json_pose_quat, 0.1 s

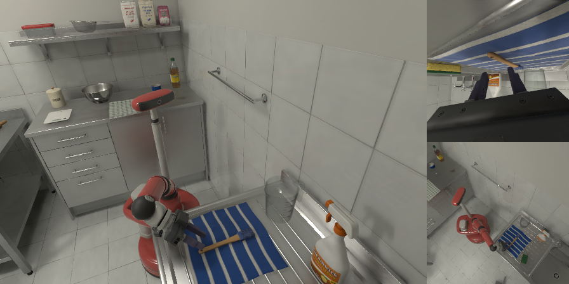R 543 -438 944, 81 18 -56, -33 93 -18, 42. Camera 822 -875 1641, -37 77 -52, 91 41 -5
{"arm": {"position": [0.543, -0.438, 0.944], "rotation": [0.468, -0.193, 0.863, 0.001], "gripper": 0.042}}

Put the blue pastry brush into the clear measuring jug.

{"arm": {"position": [0.551, -0.437, 0.926], "rotation": [0.449, -0.180, 0.875, 0.020]}}
